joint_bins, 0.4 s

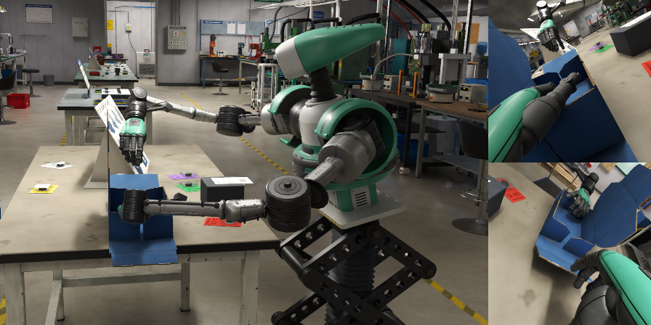R joints 79 61 -48 74 115 -90 -67, 557 -330 108, 1 12 -99, 18 98 12, 81, tips 15 -5 124, 19 103 124, 4 78 123, -13 62 116, -22 48 99. L joints 76 37 -64 65 131 -74 -73, 571 85 12, -18 -46 -87, -7 89 -45, 0, tips 67 -96 79, 23 -80 105, 5 -84 111, -13 -79 106, -32 -68 91. Torso joints 154. Base. Camera 706 1524 494, -25 -95 -20, -97 25 3

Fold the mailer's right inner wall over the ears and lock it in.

128 128 128 128 128 128 128 255 129 127 128 129 128 128 128 134 127 129 141 128 127 148 125 128 128 128 128 128 128 128 0 128 128 128 128 128 128 128 128 128 128 128 128 128 128 128 128 128 128 128
